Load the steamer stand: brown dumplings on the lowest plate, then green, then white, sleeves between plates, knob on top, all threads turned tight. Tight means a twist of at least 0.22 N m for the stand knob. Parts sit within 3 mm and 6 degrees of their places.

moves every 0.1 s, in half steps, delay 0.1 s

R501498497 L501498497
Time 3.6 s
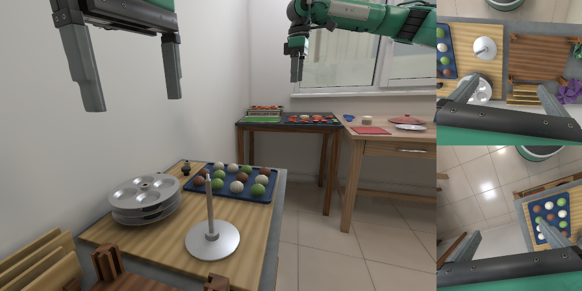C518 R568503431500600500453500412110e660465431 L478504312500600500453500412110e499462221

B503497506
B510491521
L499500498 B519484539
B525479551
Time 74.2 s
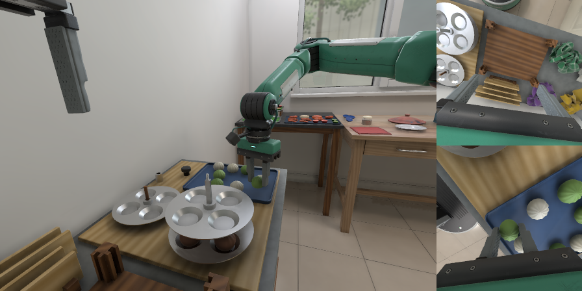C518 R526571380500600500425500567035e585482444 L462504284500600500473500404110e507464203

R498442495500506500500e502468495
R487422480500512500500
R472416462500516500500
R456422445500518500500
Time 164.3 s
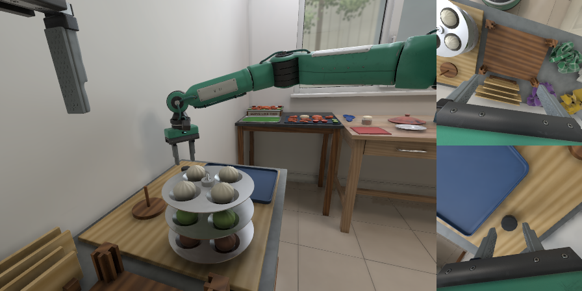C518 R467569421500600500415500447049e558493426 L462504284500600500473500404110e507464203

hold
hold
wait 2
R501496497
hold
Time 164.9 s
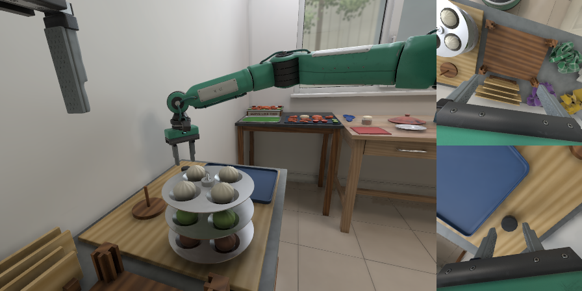C518 R467569421500600500415500447049e558493426 L462504284500600500473500404110e507464203

hold
hold
R504516498500504500500
R504534498500510500500
R504538498
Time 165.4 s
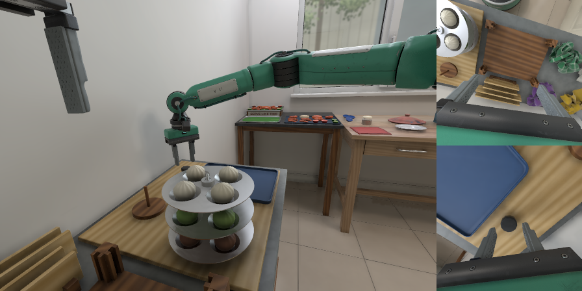C518 R467571420500600500414500449049e558495425 L462504284500600500473500404110e507464203

R502530499
R502514499
R504502498
hold
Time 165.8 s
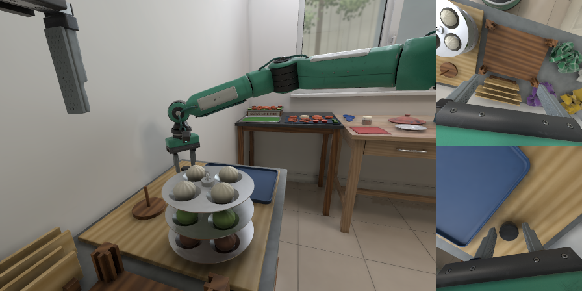C518 R467577420500600500413500451049e557497425 L462504284500600500473500404110e507464203

R503498501500502500460
R502498499500502500460
R502498499500500500460
R502498499500500500490
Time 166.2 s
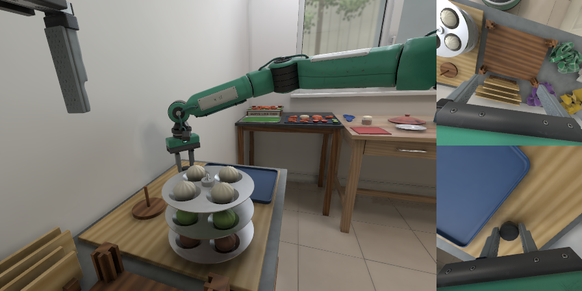C518 R467577420500600500412500452034e558497425 L462504284500600500473500404110e507464203

R502498499498500501490
R504498498498500501490
hold
R502498499
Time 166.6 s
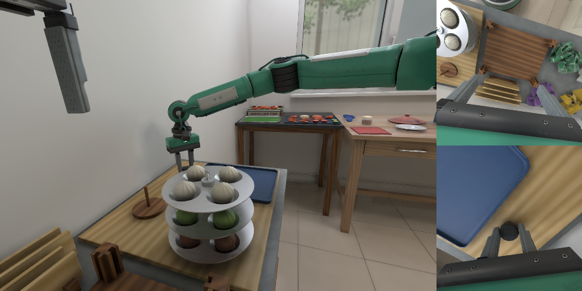C518 R467577420500600499413500452033e558497425 L462504284500600500473500404110e507464203

hold
hold
hold
R502474499501496502500
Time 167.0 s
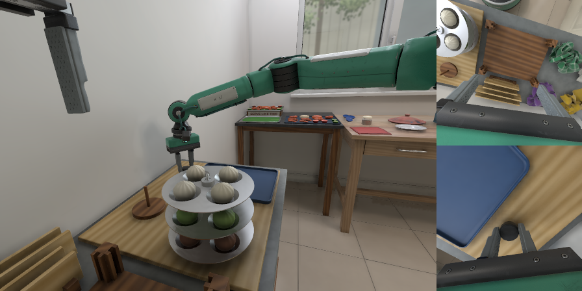C518 R467577420500600499413500452033e558497425 L462504284500600500473500404110e507464203

R503446497501492502500
R507420486500480500500
R513406470499468498500
R520408452502464499500
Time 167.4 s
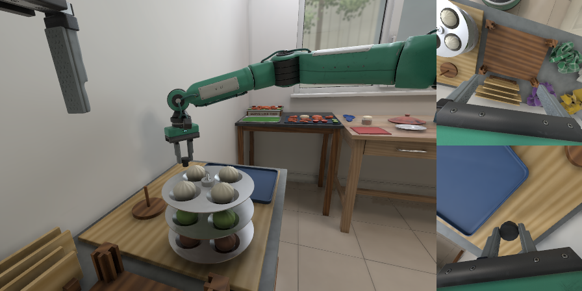C518 R468564418499600500418499442033e559492427 L462504284500600500473500404110e507464203

R524418437502464499500
R527432424500464500500e503458497
R530444414497464499500
R533454406499464498500
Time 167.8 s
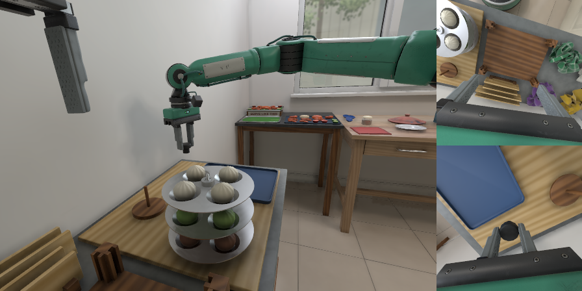C518 R473547402499600500440500420033e563480428 L462504284500600500473500404110e507464203

R534462404499464498500
R534466404500464500500
R535472403500464500500
R535472403500464500500
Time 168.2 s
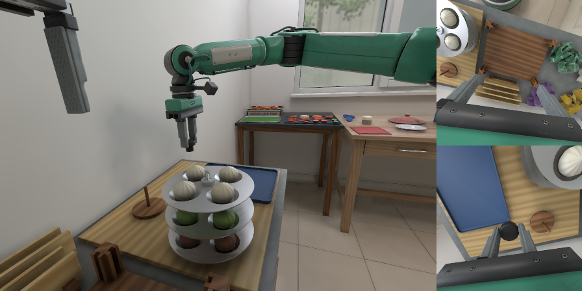C518 R479540383500600501461500408033e562477427 L462504284500600500473500404110e507464203

R535472403497464499500e479482472
R535472401497462499500
R535472401500462500500
R535472403500464500500
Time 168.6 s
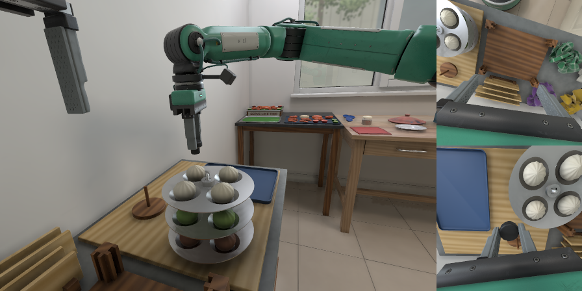C518 R486534359500600500491500400033e557472420 L462504284500600500473500404110e507464203

R534476406499466498500
R531488414499468498500
R527504429500472500500e476496467
R518516457498480501500
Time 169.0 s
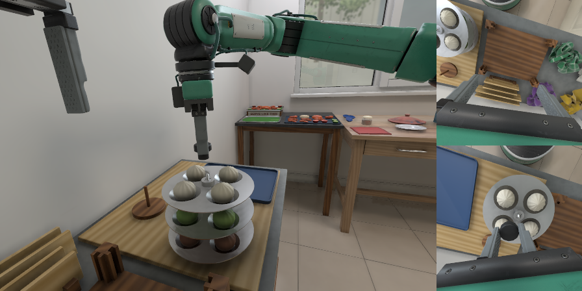C518 R492531342500600500513500401033e553470414 L462504284500600500473500404110e507464203

R509522481498488501500
R503518497500494500500
hold
hold
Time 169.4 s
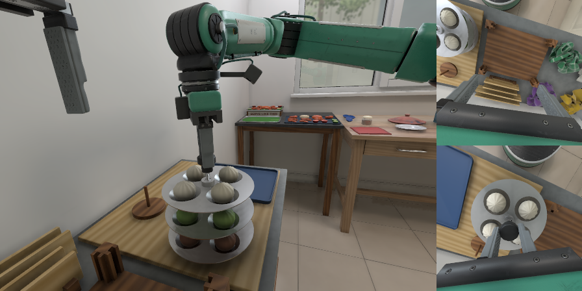C518 R493535338500600500521500402033e550471411 L462504284500600500473500404110e507464203

hold
hold
hold
R503498503
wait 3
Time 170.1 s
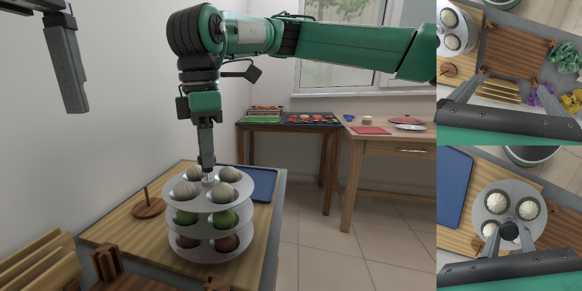C518 R493535338500600500521500402033e550471411 L462504284500600500473500404110e507464203

R503500501
R502504499
R500508500
R500510500
R503510501
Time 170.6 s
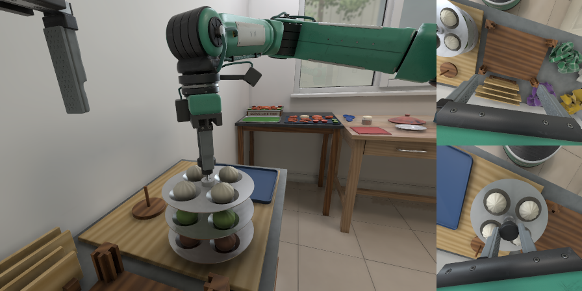C518 R493537338500600500521500402033e550472411 L462504284500600500473500404110e507464203

R504508500
R503508501
R503508501
R503506501
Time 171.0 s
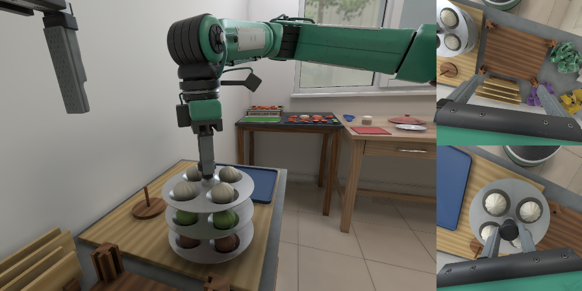C518 R493539338500600500521500402033e550473411 L462504284500600500473500404110e507464203

hold
hold
R502502499500544500500
R502502499500590500500
R502502499500606500500e499488494
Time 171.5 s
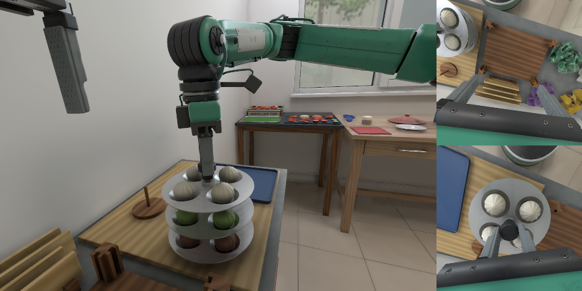C518 R493539338500600500499500400033e550473411 L462504284500600500473500404110e507464203

R503502501500608500500
R503502501500610500500e501482493
R503502501500610500500
R503502501500610500500
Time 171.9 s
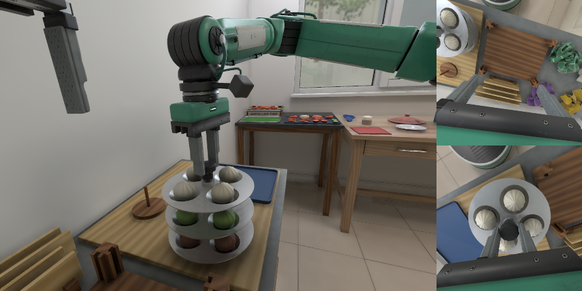C518 R493539338500600500427500432033e550468410 L462504284500600500473500404110e507464203

R503502501500608500500
R503502501500610500500e499480487
R503502501500610500500
R503502501502610499500
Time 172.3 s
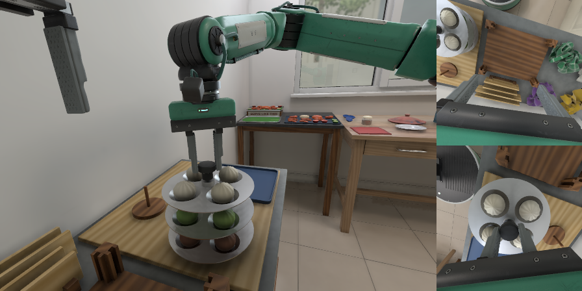C518 R493539338500600500400500505033e551464409 L462504284500600500473500404110e507464203

R503502501502608499500e500480485
R503502501500608500500
R503502501500610500500
R503502501499610498500e501474482
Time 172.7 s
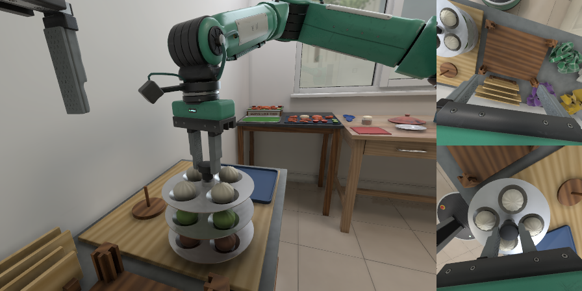C518 R493539338499600500435500576033e552459406 L462504284500600500473500404110e507464203

R503502501499608498500
R503502501502608499500
R503502501500608500500
R503502501500608500500
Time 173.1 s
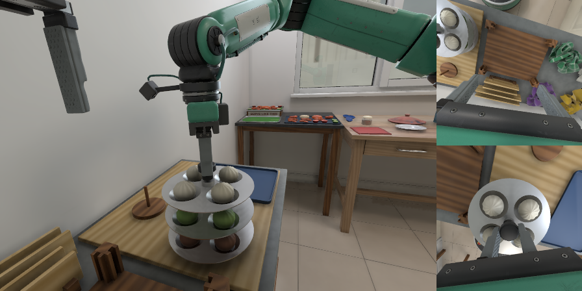C518 R493539338500600500510500599033e553452402 L462504284500600500473500404110e507464203

R503502501501608497500e501472473
R503502501499610498500
R503502501502610499500
R503502501502608499500
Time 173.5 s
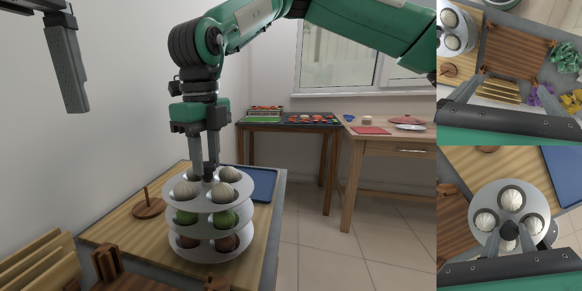C518 R493539338500600499579501562033e554445397 L462504284500600500473500404110e507464203

R503502501502608499500e497490484
R503502501502608499500
R503502503502594499510
R503502501502518499500
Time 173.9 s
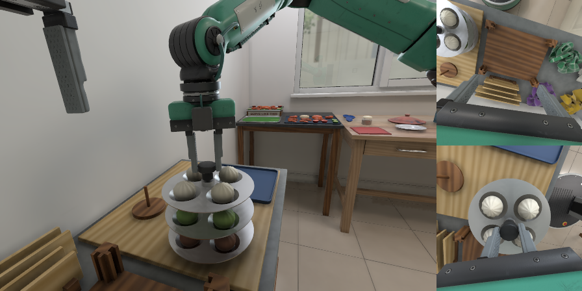C518 R493539338499600500600501496033e555442394 L462504284500600500473500404110e507464203

R502500499499436498500
R503500501499398498500
R502498504498390501500
R503498501498390501500
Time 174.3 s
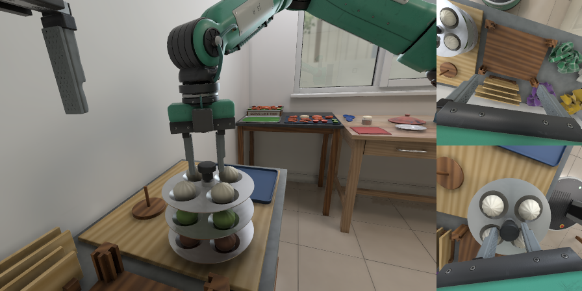C518 R493540338500600500595500531043e554447398 L462504284500600500473500404110e507464203

R504498500500390500500
R502498499500390500500
R502498499498390501500e492532517
R503498501498390501500
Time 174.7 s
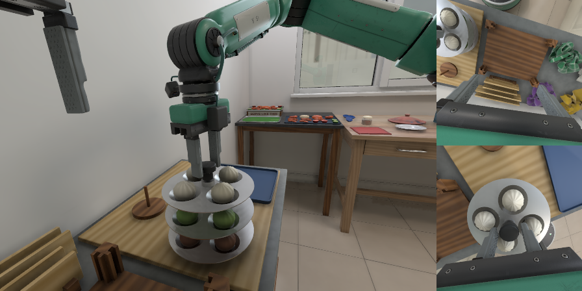C518 R493540338501600500542500591043e552454403 L462504284500600500473500404110e507464203

R503498501498390501500
R502500499498392501500
R503500501500390500500e493528510
R503498501501390502500
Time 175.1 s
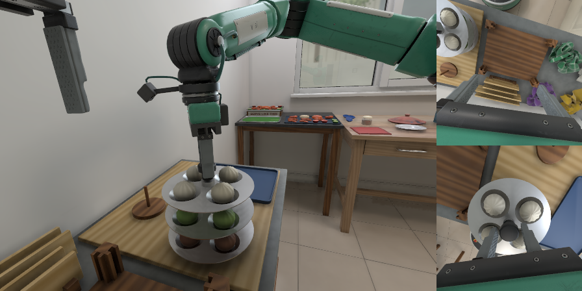C518 R493540338500600500463500593043e551461407 L462504284500600500473500404110e507464203

R504498498498390501500
R504498498498390501500e495526509
R503498501498390501500
R503498501500392500500
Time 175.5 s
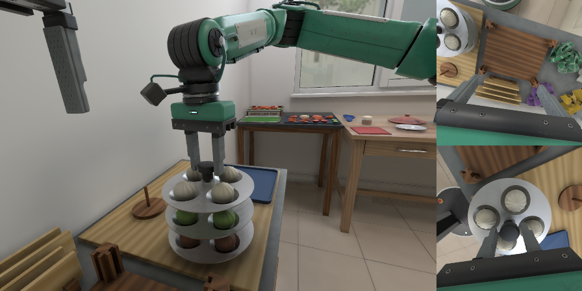C518 R493540338500600500406500535043e551466409 L462504284500600500473500404110e507464203

R503500501500390500500
R502498499500390500500e495520502
R503500501500390500500
R502498499498390501500
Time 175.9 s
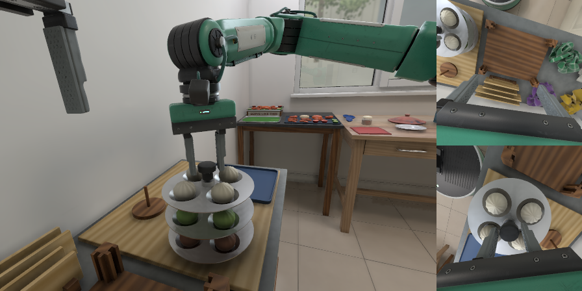C518 R493540338500600500410500456043e550470410 L462504284500600500473500404110e507464203

R503498501498390501500e497518503
R503498501500390500500
R503498501500390500500
R502498499500390500500
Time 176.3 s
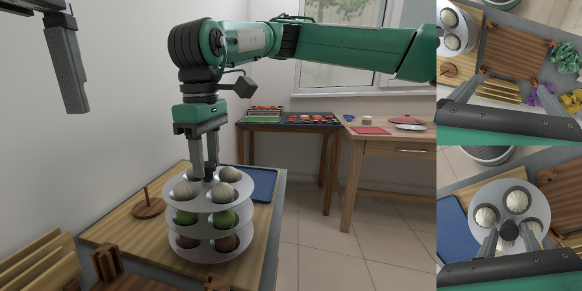C518 R493540338500600500472500404043e550474411 L462504284500600500473500404110e507464203

R503498501500390500500e496518502
R503498501498390501500
R503500501498398501500
R503500501500436500500e497508499
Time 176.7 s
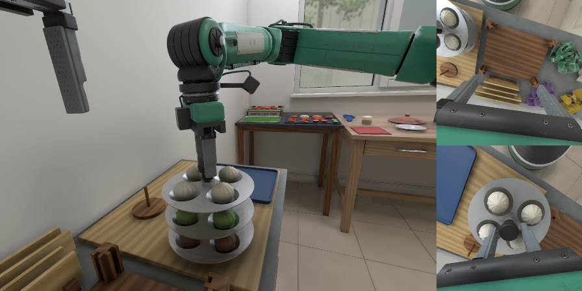C518 R493540338500600500542500409043e549477412 L462504284500600500473500404110e507464203

R503498501501476502500
hold
hold
R502498499500546500460
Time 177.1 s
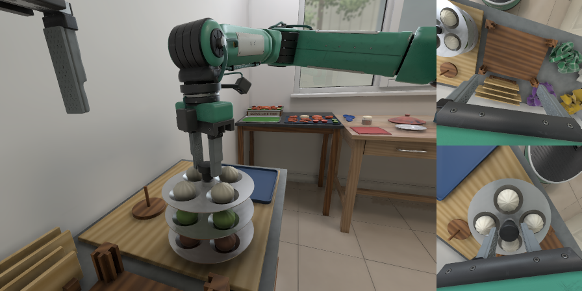C518 R493540338500600500566500425043e549477412 L462504284500600500473500404110e507464203

R502498499500592500460
R503498501500610500460e499486494
R503498501500610500500
R503498501500610500500
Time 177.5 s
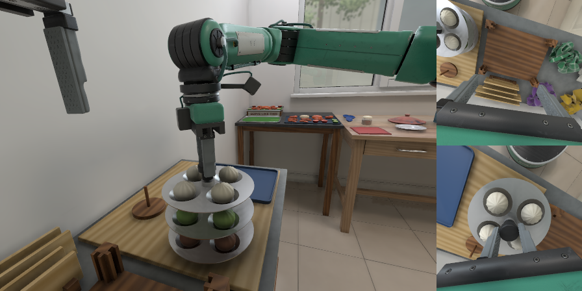C518 R493540338500600500508500400034e550475412 L462504284500600500473500404110e507464203

R503498501500610500500e499486492
R504498498501610497500
R504498498499610498500
R502498499500610500500e498484490
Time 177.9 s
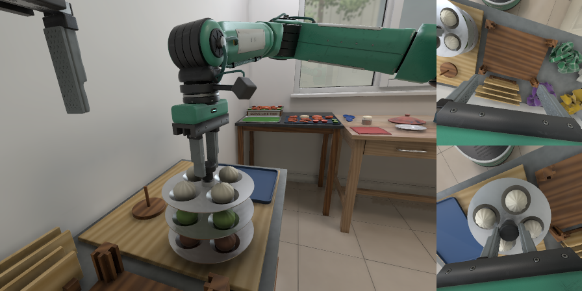C518 R493540338500600500432500426034e550472411 L462504284500600500473500404110e507464203

R502498499502610499500
R502498499502610499500
R502498499501610497500e500480489
R502498499499610498500
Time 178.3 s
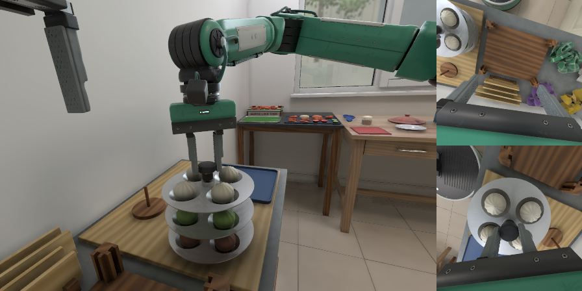C518 R493540338499600500401499489034e550468410 L462504284500600500473500404110e507464203

R502498499499610498500
R503498501499610498500
R502498499499610498500e500478485
R502498499499610498500
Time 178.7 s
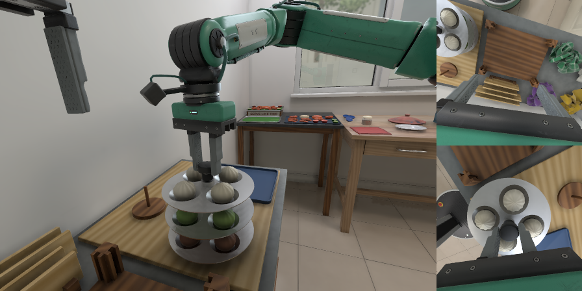C518 R493540338499600500424499565034e551464408 L462504284500600500473500404110e507464203

R502498499499610498500
R501498502499610498500
R501498502500610500500e502476484
R501498502500610500500
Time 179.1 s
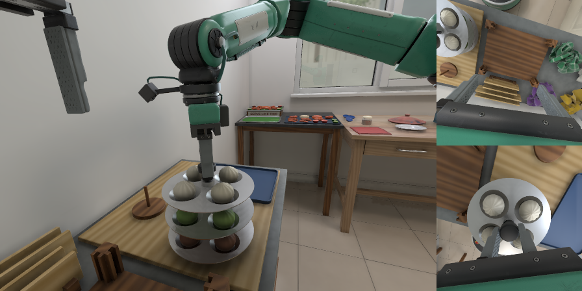C518 R493540338500600500496500600034e552458405 L462504284500600500473500404110e507464203

R501498502500610500500
R501498502500610500500e503470477
R501498502500610500500
R501498502502612499500
